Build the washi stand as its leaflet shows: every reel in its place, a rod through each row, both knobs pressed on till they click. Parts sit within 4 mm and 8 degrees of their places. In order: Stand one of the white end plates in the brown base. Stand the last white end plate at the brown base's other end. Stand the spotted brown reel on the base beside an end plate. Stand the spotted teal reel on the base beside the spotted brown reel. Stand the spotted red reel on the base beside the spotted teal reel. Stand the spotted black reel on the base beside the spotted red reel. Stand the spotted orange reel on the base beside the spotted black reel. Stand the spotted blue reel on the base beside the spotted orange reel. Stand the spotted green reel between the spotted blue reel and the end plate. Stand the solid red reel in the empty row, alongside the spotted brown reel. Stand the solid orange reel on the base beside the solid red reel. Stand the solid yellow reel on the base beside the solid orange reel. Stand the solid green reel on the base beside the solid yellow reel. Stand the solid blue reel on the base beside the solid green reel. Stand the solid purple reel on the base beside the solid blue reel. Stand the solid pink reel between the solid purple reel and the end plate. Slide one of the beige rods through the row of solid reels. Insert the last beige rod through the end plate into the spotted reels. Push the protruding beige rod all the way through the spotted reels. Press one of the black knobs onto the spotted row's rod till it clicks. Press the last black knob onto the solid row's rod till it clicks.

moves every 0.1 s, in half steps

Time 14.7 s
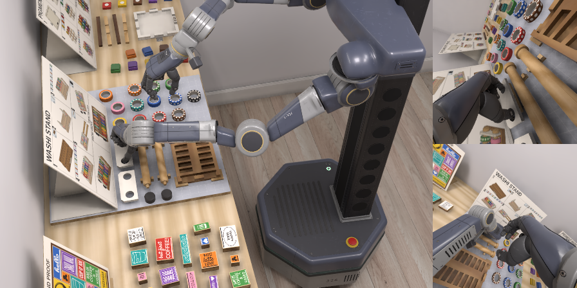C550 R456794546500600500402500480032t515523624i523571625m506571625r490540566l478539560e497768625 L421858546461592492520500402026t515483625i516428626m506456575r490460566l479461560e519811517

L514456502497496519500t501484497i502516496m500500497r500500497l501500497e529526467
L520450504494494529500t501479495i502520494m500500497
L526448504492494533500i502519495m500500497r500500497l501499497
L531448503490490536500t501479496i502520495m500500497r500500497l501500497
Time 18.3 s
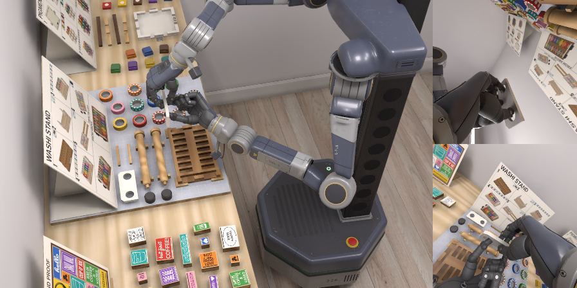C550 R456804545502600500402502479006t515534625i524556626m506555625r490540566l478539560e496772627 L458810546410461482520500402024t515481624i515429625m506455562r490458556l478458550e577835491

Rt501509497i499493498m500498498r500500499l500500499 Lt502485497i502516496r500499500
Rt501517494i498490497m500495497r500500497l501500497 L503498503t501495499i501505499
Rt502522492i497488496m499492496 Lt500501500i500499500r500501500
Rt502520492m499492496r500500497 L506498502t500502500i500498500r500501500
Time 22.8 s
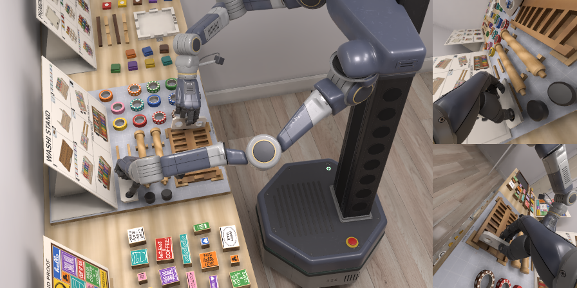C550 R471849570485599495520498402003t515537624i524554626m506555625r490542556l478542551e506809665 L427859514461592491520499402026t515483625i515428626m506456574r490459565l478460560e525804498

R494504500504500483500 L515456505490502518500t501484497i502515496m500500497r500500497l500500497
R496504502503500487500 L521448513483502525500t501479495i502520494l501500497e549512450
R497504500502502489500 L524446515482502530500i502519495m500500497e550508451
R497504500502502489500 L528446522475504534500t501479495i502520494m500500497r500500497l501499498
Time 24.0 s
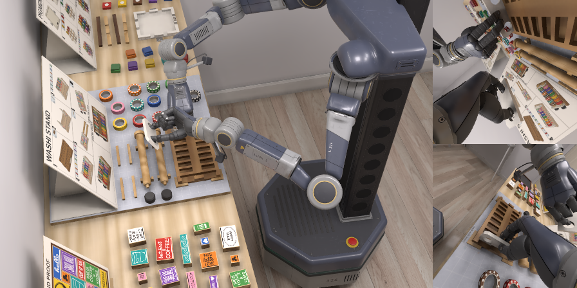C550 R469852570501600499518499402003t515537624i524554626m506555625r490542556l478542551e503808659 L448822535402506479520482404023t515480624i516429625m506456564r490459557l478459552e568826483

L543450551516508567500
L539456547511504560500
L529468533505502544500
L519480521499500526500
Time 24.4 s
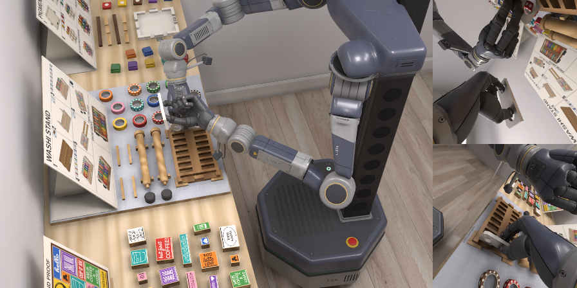C550 R469852570501600499518499402003t515537624i524554626m506555625r490542556l478542551e503808659 L457811545408466481520499402024t515480624i516429625m506455562r490458556l478458551e577837492

R503500500 L508490509
L503498503500500503500
hold
hold
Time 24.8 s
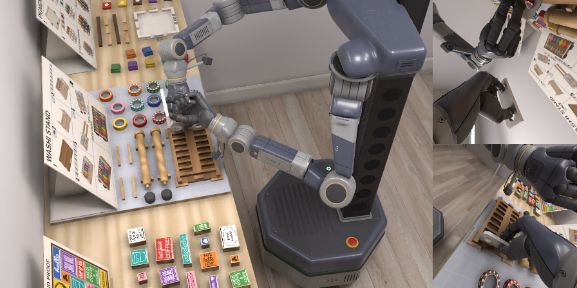C550 R469852570501600499518499402003t515537624i524554626m506555625r490542556l478542551e503808659 L458810546410461481521500402024t515480624i516429625m506455562r490458556l478458551e578838494

hold
Rt503513496i498492497m500494497r500501500
R502498501t501504499i500498499m500498499r500501500
R502496501t500499500i500501500m500501500r500499500
R503494500t500498500i500502500m500502500r500499500
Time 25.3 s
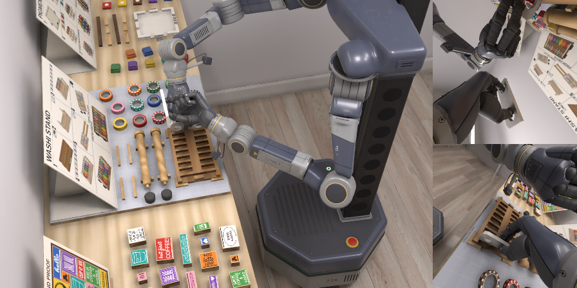C550 R469851570501600499518499402006t515535624i524556626m506556625r490542556l478542551e503808659 L458810546410461481521500402024t515480624i516429625m506455562r490458556l478458551e578838493

R503482500t500497500i500503500m500503500
R502464501500502500500t500496500i500505500m500505500
R499436502500510500500t500488500i500514500m500513500r500498503l500499501e488466508
R494412498500520500500t500490500r500499506l501498505e484450512
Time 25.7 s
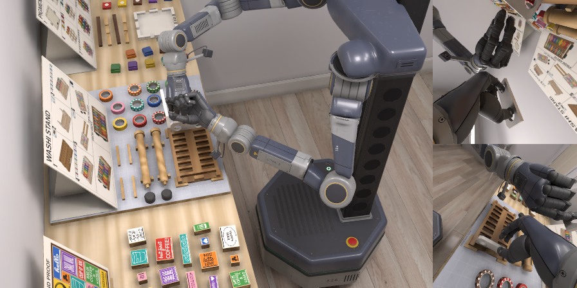C550 R469841569501600499513499401023t515527625i524565626m506565625r490540558l478541552e502804660 L458810546410461481521500402024t515480624i516429625m506455562r490458556l478458551e578838493

R490404494500538500500r500499505l501498506 Lt503480496r500499499
R484406491500556500500
R484406488500562500500m500502501r500500502l500500503
R483404486500562500500r500500502l500500502 L503502508
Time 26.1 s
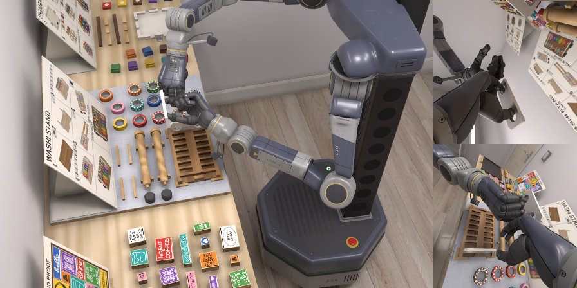C550 R464821568501600499471500404030t515523624i524567626m506569625r490540563l478540557e499793663 L458809545410461481521500402024t516482625i515431626m506455562r490457556l478458551e578837493

R484402481499560502500m500505501r500500502e483422486
R483408483502562501500i500504500r500500502
R482416481502562501500r500500502l500500501
R483424474502562501500i500501500r500500502
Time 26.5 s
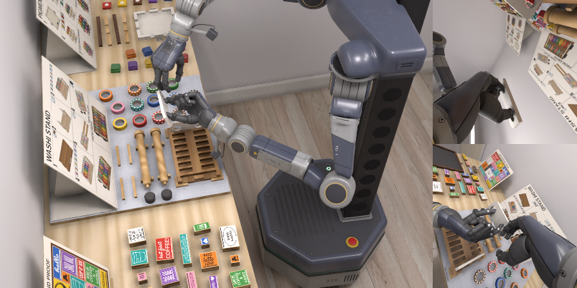C550 R460801564500600499431499428034t515523624i524572626m506572626r490540565l478540559e496777658 L458809546410461481521500402024t516482625i516430626m506455562r490457556l478458551e577838493

R484442460500564500500m500501500l501499501
R486462446500562500500m500499500e496442410 Lt500477495
R488482437503558500500e503456399
R493492435502552501500e510468397
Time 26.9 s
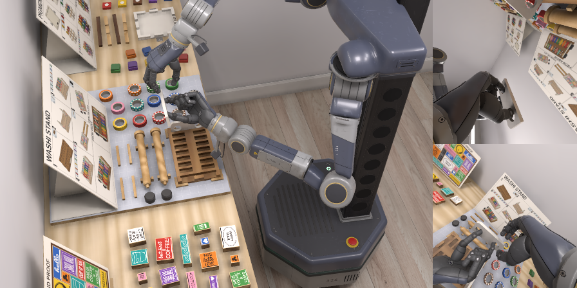C550 R457794552501600500406501466034t515523624i524571626m506571626r490540566l479539560e496764639 L458809546410461481521500402024t515482624i516430626m506455562r490457556l478458551e578838494

R497498452499536502500
R498498472499522502500
R499500492
R502500501500502500500
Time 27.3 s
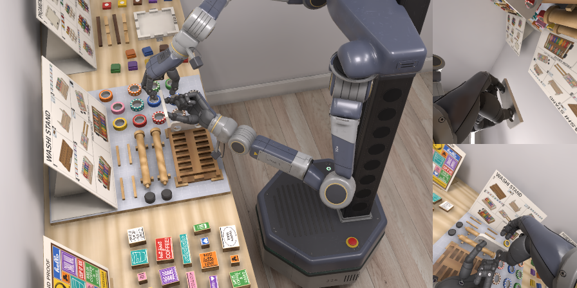C550 R456794546500600500402500480034t515523624i524571626m506571626r490540566l479539560e497762627 L458809546410461481521500402024t515481624i516430626m506455562r490457556l478458551e577838494

hold
hold
hold
R500512500501498496500t500505500i500493500m500494500
R500524500501498490500
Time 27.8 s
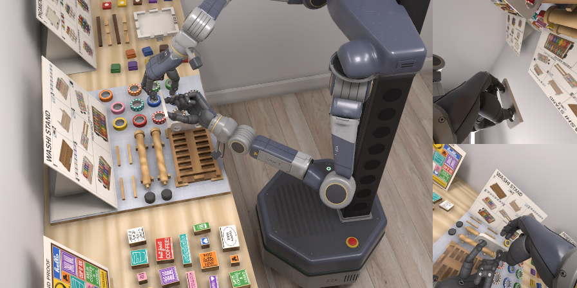C550 R456796546502600500402502479031t515524624i524570626m506570626r490540566l479539560e497762627 L458809546410461481521500402024t515481624i516430626m506455562r490457556l478458551e577838494

R498532499501498487500t500505500i500493500m500494500
R496534499501498487500t500505500i500493500m500494500
R498528499501498490500t500504500i500493500m500494500
R502518501501498493500t500504500i500493499m500494499 Lt502478495
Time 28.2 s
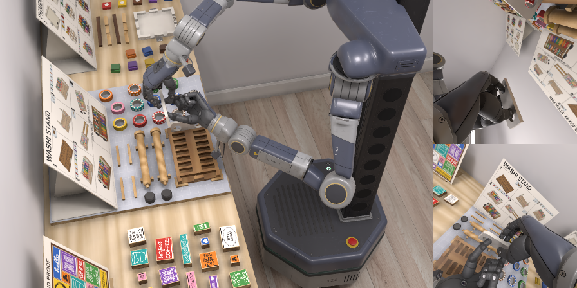C550 R455803545511599501403511478016t515530624i524560626m506561626r490540566l479539560e497766625 L458809546410461481521500402024t515481624i516430626m506455562r490457556l478458551e577838494

Rt500505500i500493499m500494499
Rt500505500i500494500m500494500
R502498501t500505500i500497500
Rt500501500i499501500m500495500
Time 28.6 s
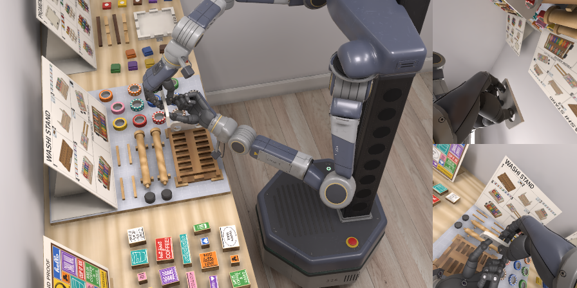C550 R455804545512599502403512478006t515534625i524555626m506555626r490540566l479539560e497767625 L458809546410461481521500402024t515482624i516430626m506455562r490457556l478458551e578838494

Rt501506498i499496498m500498498
Rt501513495i498492497m500495496r500501498l500500498
Rt502520492i498489496m499492495r500500497
Rt502520492m499491495l501500497
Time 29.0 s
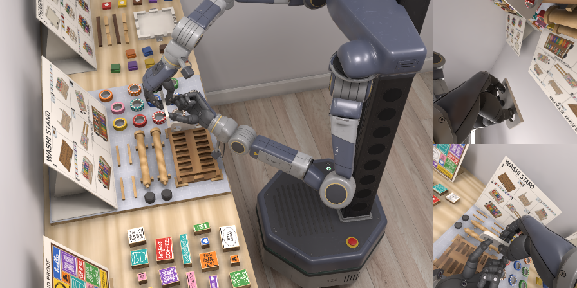C550 R455804545512599502403512478003t515536624i524554626m506555625r490540564l479539558e497767624 L458809546410461481521500402024t515482624i516430626m506455562r490457556l478458551e578838494

Rt502519493i497489496r500500497 Lt502484497i501514496
Rr500500497l501501497 Lt500494499i500505499
Rr500500497 L503500503t500501500i500499500
Rr500500497l500500498 L506498502t500502500i501498500
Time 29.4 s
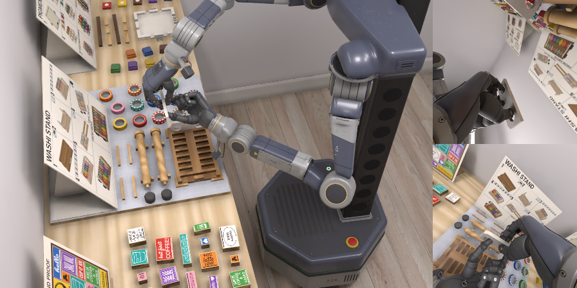C550 R455804545512599502403512478003t515537624i523554626m506555625r490540561l479540555e497767624 L458809546410461481521500402026t515482624i515429626m506455562r490457556l478458551e578838494

Rr500501497l500500498 L507498504t500503500i501497500
L515500505t500504500i501497500
L523504504t500506500i500492500m500501505r500502504l500502504
Rr500501498l500501498 L534506503t500502500i499494500m500501506r500501503l500501503
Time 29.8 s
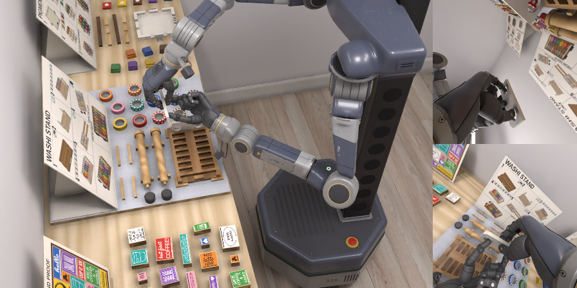C550 R455804545512599502403512478003t515537624i523554626m506555625r490541558l479540553e497767624 L461810547410461481521500402032t515487624i516424626m506455563r490458556l478459551e581839494

L539508497m500500506r500502507l501502506
L532506485502498494500m500500506r500501504l501501503
R503500503500498500500t503518493r499501499l500501499 L521502470507496485500m500500505l500500502
R506506500502490501500 L523500443516492472500m500501504r500500502l500500502
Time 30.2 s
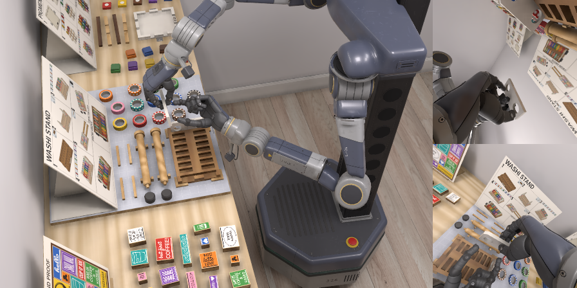C550 R456804545512599502403512477003t515537624i523554626m506555625r490542556l478541551e497767625 L467812543408467479522501402034t515487624i515420626m506456572r490460562l479461556e589838493

R510516498502480501500 L532500417524490457500l501501502
R517530493505460494500 L538502401529490443500m500500501r500500502l501501503
R520544489509440487500e500524494 L535502395529490433500r500500502e532428435
R523554483513426476500e504528474 L527506404528488431500r500500502e507456461
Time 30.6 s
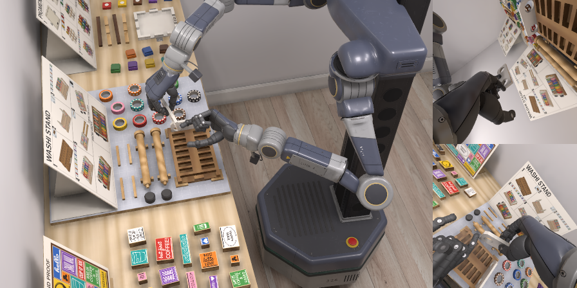C550 R459811543515598510415518450003t515537624i523554626m506555625r490542556l478542551e496771625 L474814521406512469532510406034t515487624i515420626m506456574r490460565l479461559e600827483

R526558480511420469500e511532451 L520508419526486433500e484426439
R531556477501420472500 L511512433525480437500e467416431
R536550473492424482500 L504512440524474444500e454436452
R542546470482432503500 L502516446525468453500
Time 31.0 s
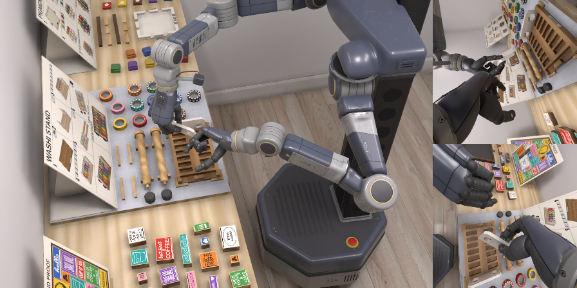C550 R465823538523594525463532413003t515537624i523554626m506555625r490542556l478542551e499779616 L478819504428559464550509414034t515487624i515420626m506456574r490460566l479461560e594812471

R549544468473440522500 L502516446524464460500
R554540468469446539500 L502518446523462464500
R556540466467450551500 L502520446525464468500
R556544466472452547500e501550541 L502518446525468468500
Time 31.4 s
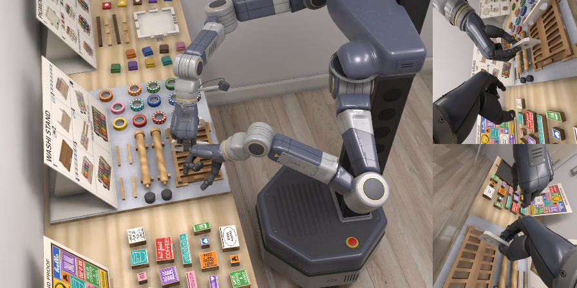C550 R475833529489599507499507400003t515537624i523554626m506555625r490542556l478542551e497792626 L479824492458583463573506432034t515487624i515420626m506456574r490460566l479461560e587806468

R550548467483456538500 L501518450525472468500
R531546479490472523500 L500512463518482476500
R514538493495490509500 L500508479512490484500
R503520503499498502500 L501502493
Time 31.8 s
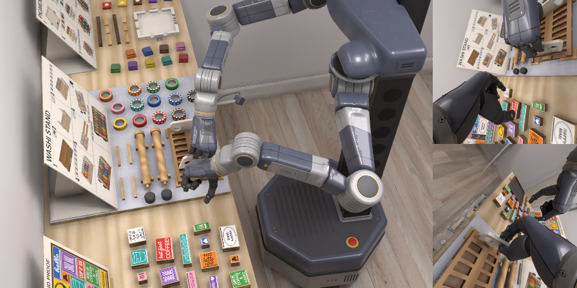C550 R481843523470595494520500402003t515537624i523554626m506555625r490542556l478542551e499799628 L479828483480594471583500444034t515487624i515420626m506456574r490460566l479461560e582802466

R502506504 L502498501
hold
L504498501500500500500
Rt502517494i498488495m500491496r500501500
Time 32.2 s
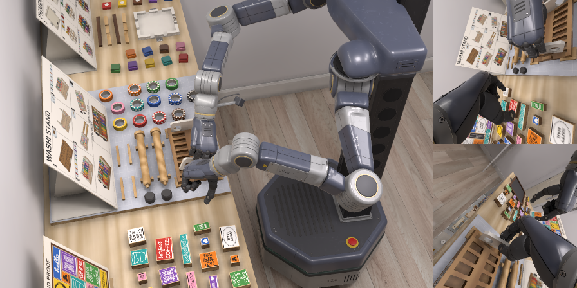C550 R481844524470595494520500402003t515537624i523554626m506555625r490542556l478542551e499800628 L480828483481594472583500445034t515487624i515420626m506456574r490460566l479461560e582801466

hold
hold
hold
hold
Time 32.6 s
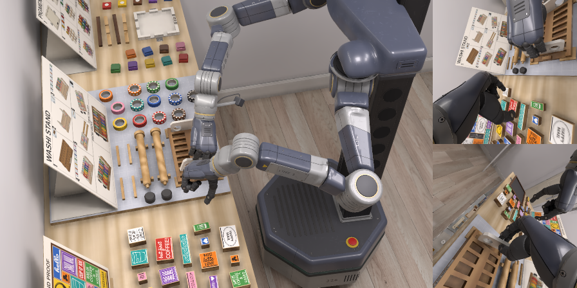C550 R481844524470595494520500402003t515536624i524553625m507555625r490543556l478542551e499800628 L480828483481594472583500445034t515487624i515420626m506456574r490460566l479461560e582801466

L500498503
R500496503
hold
hold
hold
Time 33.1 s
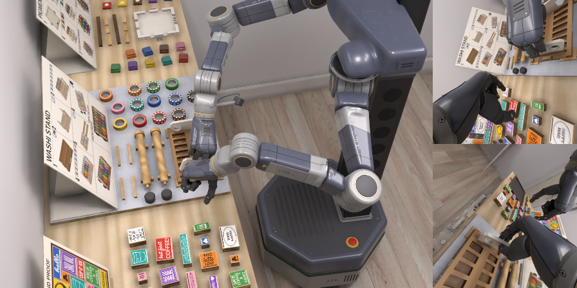C550 R481843524470595494520500402003t515536624i524553625m507555625r490543556l478542551e499800628 L479828483481594472583500445034t515487624i515420626m506456574r490460566l479461560e582801466

R502500501497504500500
R502500501496508499500
R502500501496510499500
R500502500494508500500
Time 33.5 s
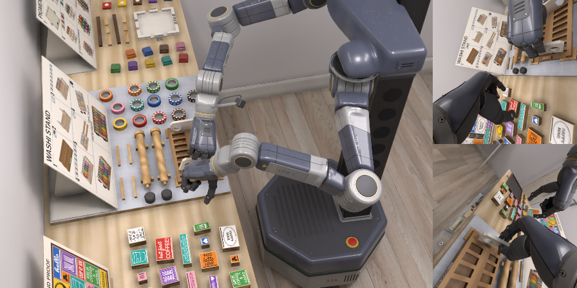C550 R481844523470595493515497401003t515536624i524553625m507555625r490543556l478542551e499801629 L479828483481594472583500445034t515487624i515420626m506456574r490460566l479461560e582801466

R502504501497506500500t503518494
R503506503
R503510503
R500512503
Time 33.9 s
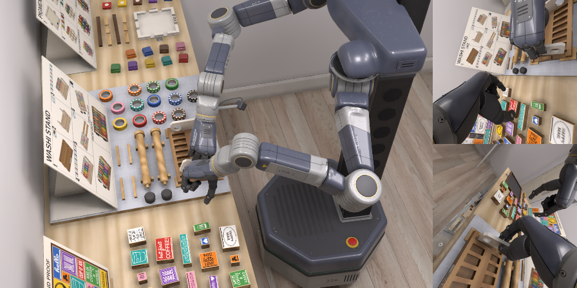C550 R481846523470595493513497401003t515536624i524553625m507555625r490543556l478542551e500802630 L479828483481594472583500445034t515487624i515420626m506456574r490460566l479461560e582801466

R500506506
R502500510
R508498509
R512500505500500497500
